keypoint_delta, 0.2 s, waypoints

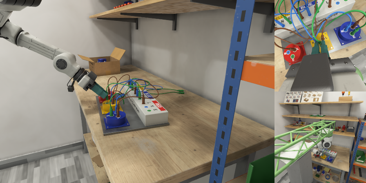R -158 298 809, 73 69 4, 6 -1 -100, 11. Base. Camera 387, 0 33 94, 100 1 0

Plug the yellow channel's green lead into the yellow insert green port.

R500506500501500489499501510 B500500500
